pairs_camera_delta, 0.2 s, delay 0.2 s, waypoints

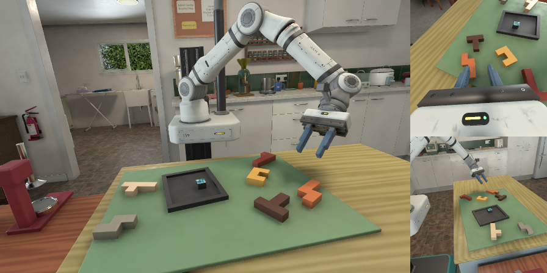R 279 36 538, -56 79 -24, -61 -20 76, 41. Camera 312, -5 -96 -29

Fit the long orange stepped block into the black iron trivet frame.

position x=+7 y=+32 z=-20 rotation rx=-0.1 ry=-0.3 rz=-0.3
